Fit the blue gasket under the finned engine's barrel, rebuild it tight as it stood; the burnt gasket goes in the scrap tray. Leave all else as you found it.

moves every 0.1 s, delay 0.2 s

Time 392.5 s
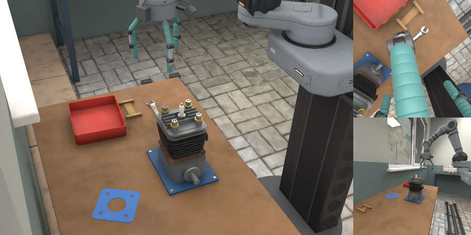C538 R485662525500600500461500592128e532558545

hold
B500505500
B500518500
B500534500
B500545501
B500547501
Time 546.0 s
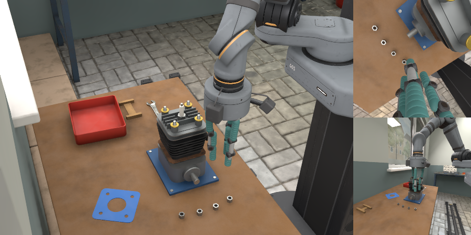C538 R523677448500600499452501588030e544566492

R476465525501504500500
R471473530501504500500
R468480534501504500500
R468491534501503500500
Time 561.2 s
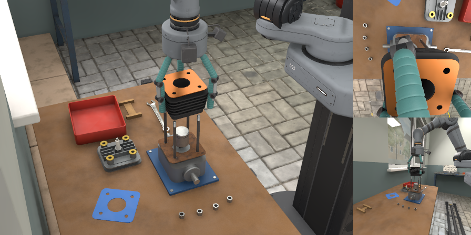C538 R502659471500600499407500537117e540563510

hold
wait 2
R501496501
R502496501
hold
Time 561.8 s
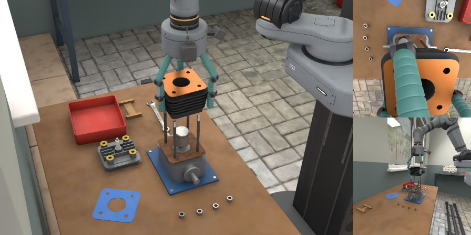C538 R501659470500600499407500537117e540563510

hold
hold
R502491493
R503486483
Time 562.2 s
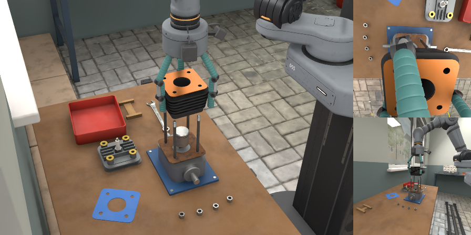C538 R502659471500600499407500537117e541563510

R506489470
R508497461
R508500457
R507500458
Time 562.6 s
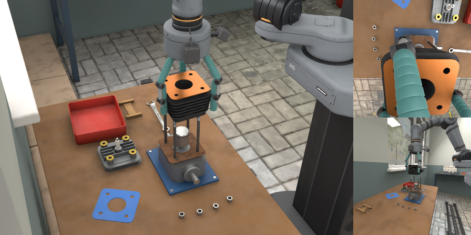C538 R504657459500600499407501538117e540564503

R507503460
R507509462
R507517465
R506524469
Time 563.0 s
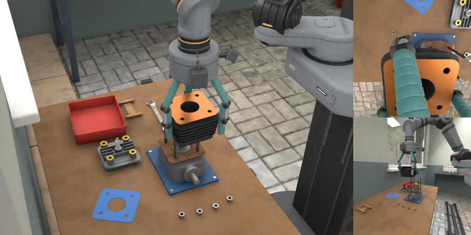C538 R508661439500600500407501537117e538569488

R505527473e496519477
R505528474
R505528474499500501500
R506528473
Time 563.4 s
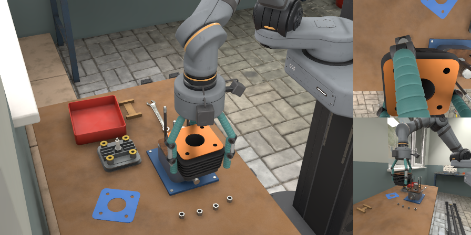C538 R510673428501600500407501537117e536577476

R506528473
R505528473
R504528473
R504528474
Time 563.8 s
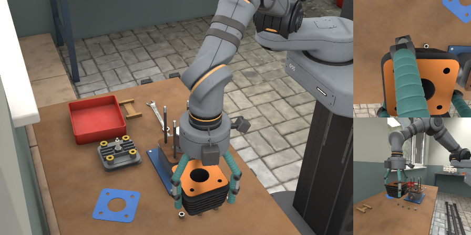C538 R512688415500600500407500537117e535588464

R505528475
R505527478
R502522487
R500516496
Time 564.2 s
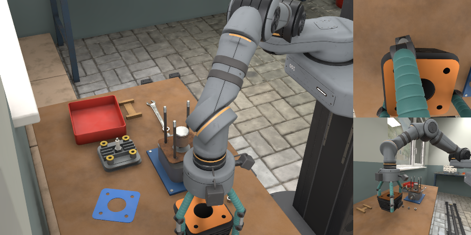C538 R514702404500600500407500537117e535600452

R500510501
R500506502
hold
R500498501
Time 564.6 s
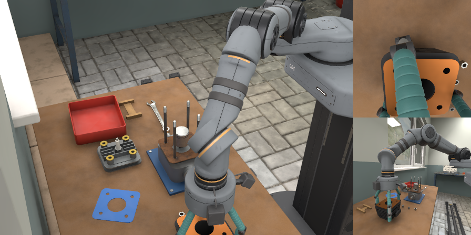C538 R514709403500600498407500538117e534604451

hold
hold
R501502501501500500511
hold
hold
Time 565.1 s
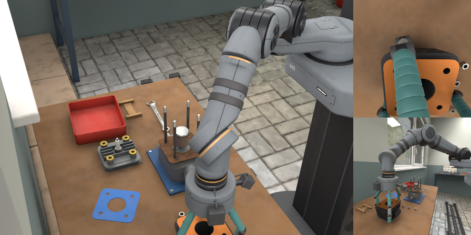C538 R514710403499600498407500537117e535604451

R500501501501500499500
hold
hold
R501497500
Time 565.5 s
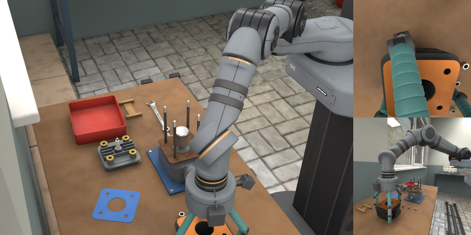C538 R514710403500600499407500538128e534605450

R500491500
R500484500
R500478500
R500470503
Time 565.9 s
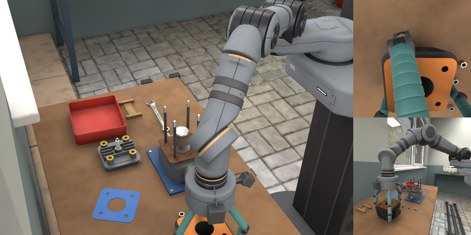C538 R514706403500600499407500537128e535602451

R499461508
R497457518
R495460530
R493464538e499473535
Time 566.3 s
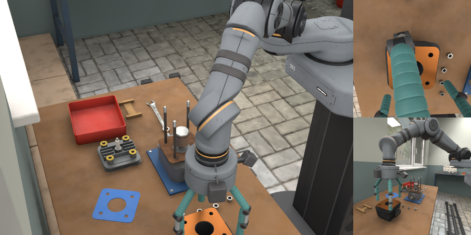C538 R514690407499600498407500537128e536591457

R493466541
R493467541
R494467540
R493469542
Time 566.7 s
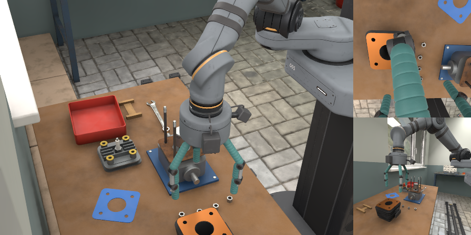C538 R510675424499600498407500537128e536578474

R492473545
R492481548502500499500
R492489551
R491495552
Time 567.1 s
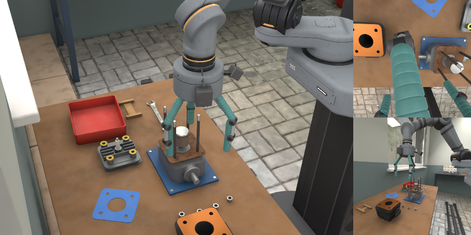C538 R507663443499600498407500537128e538569491

R491497553
R492507547
R494523535
R497539521
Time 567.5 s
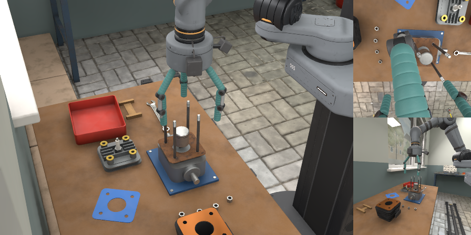C538 R503663465500600499407500537128e539564506

R499548509
R500549502e484522487
R500546499e486524488
R500538500
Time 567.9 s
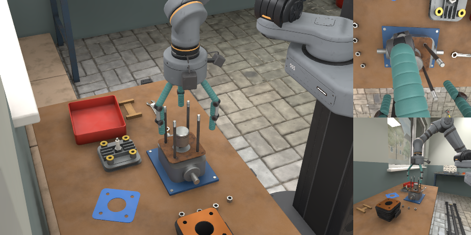C538 R502682471500600500407500537128e533571504

R500527500
R500519499
R500515499500500500500
R500510500
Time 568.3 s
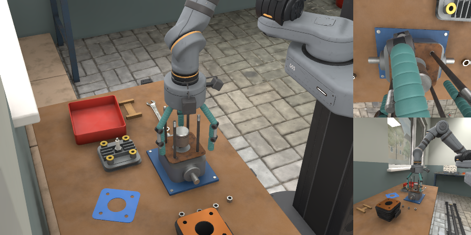C538 R502695471500600500407500537128e529578500

hold
hold
hold
R500500500500500500474
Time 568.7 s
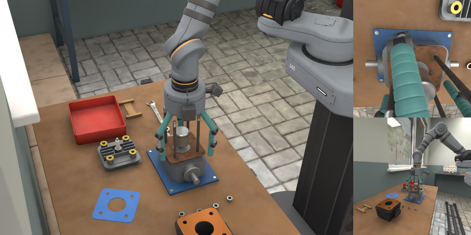C538 R502698471500600500407500537128e528579499

hold
hold
hold
hold
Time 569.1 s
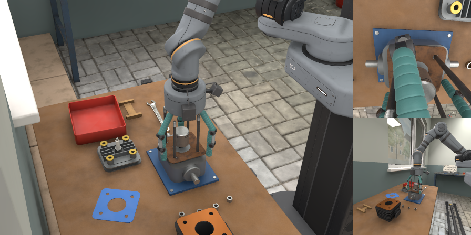C538 R502698471500600500407500537118e528579499

hold
hold
hold
R500497501
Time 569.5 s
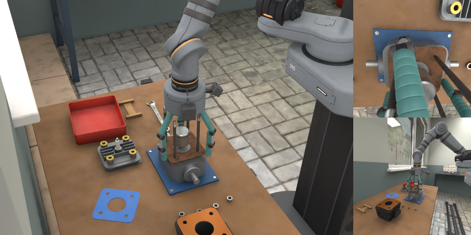C538 R502698471500600500407500537117e528579499

R500493501
R500488501
R501484500
R501481500
R500479501
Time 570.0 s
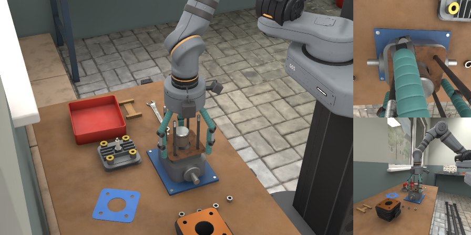C538 R502694471500600500407500537117e530577501

R500478501
R500478501
R500478501
R500479501
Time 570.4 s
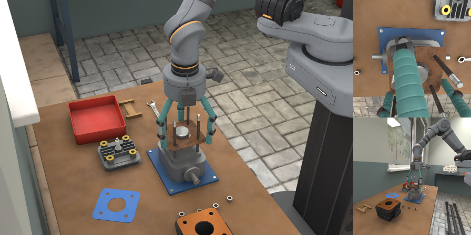C538 R502685471500600500407500537117e533572504

R500480500
R500483500
R500490501
hold
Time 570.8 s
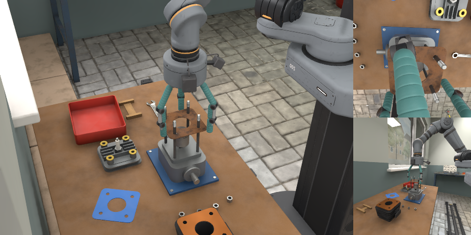C538 R502676471500600500407500537117e536568506

hold
R500499500
R500498500
R500496500
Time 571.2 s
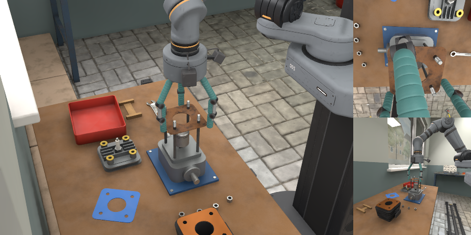C538 R502674471500600500407500538117e536568506

R500494500
R500493500
R500494500
R500496500
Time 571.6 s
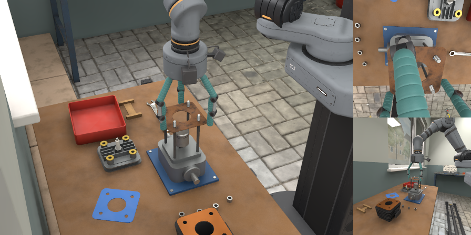C538 R502672471500600500407500537117e537567507

hold
hold
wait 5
R499496500
R499492500
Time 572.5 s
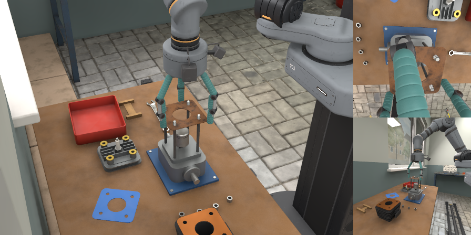C538 R502671471500600500407500537117e537567507

R500490500
R499489501
R492486506
R483484512500501500500
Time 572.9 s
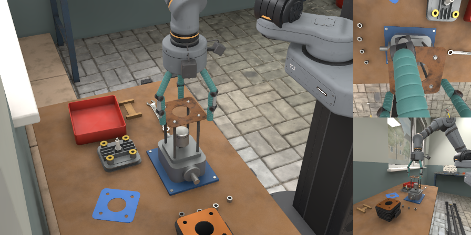C538 R502668471500600500407500537117e538565508

R472489521
R463497528500502500500
R458501530
R457501531500502501500
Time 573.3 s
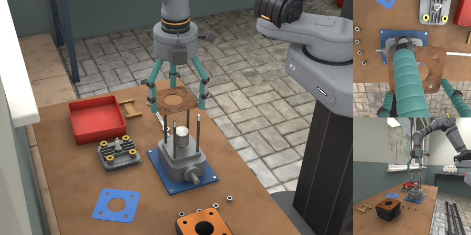C538 R493662477501600500408501538117e533566512

R459504530
R460509529501501501500
R462518527501502501500
R464525526
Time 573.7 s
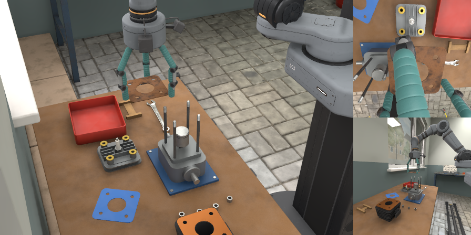C538 R474664491501600500409501540117e522572516

R465529525500501501500
R465529525500501501500
R465530524500502502500
R466530524
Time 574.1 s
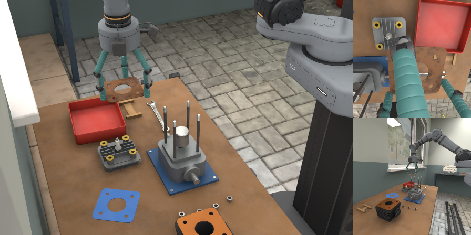C538 R458675502502600500409502542117e509584519

R467529524500501502500
R469528522500501501500
R477524515
R487519507500501502500
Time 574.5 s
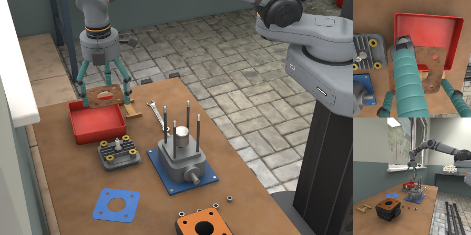C538 R444688513501600500410501544117e497600523

R494510502
hold
R500500499
hold
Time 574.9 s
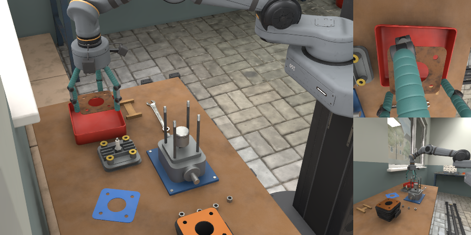C538 R438694516500600500411500545117e495605523

R500502500
R498510500
R497519499
R497525499
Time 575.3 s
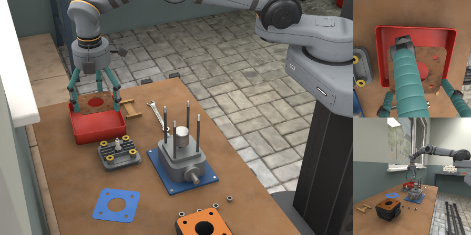C538 R438695516500600500411500545117e494606523

R498527500
R499525500
R500521500
R500517500
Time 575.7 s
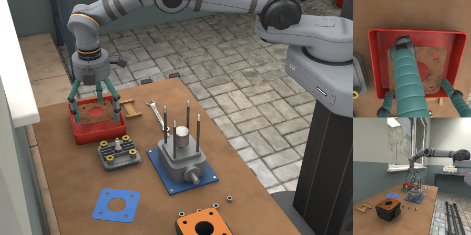C538 R437706516500600500411501545117e492614523

R500512500e498513502
R500506500
hold
R500500500500500500500
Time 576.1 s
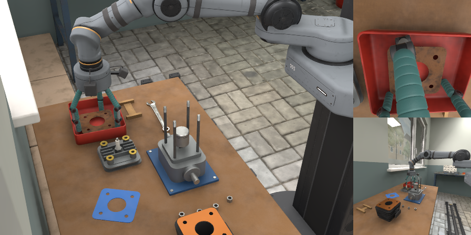C538 R437713516500600500411500545117e492618523

hold
hold
R500500500500500500510
R500500500500500500508
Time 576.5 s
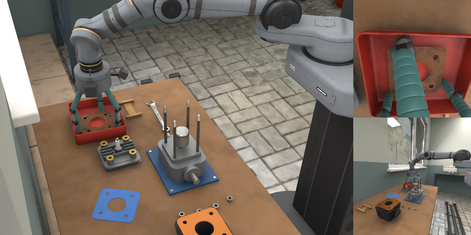C538 R437713516500600500411500545117e492619523

hold
R500500500
R500499500
R500493500
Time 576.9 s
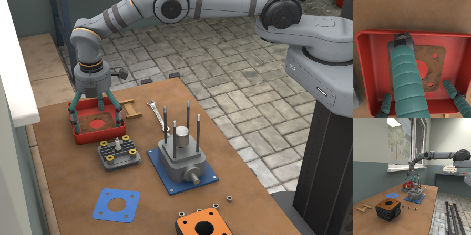C538 R437713516500600500411500545125e492619523

R500486500
R501479500
R501473500
R501463496500502499500
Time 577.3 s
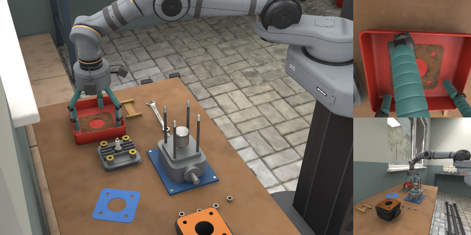C538 R437709516500600500411500545125e493614523

R503458489500504499500
R508471471500506500500
R513489455501507500500
R515499446501508499500
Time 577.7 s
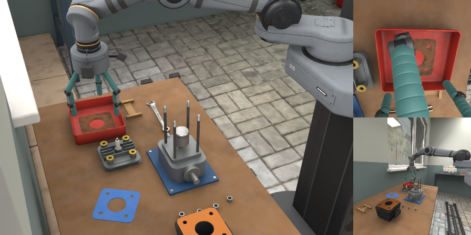C538 R438693513499600499413500549125e496604520

R515501445500508499500
R515500447500507500500
R515499448500507500500
R515500447500507500500e507505469
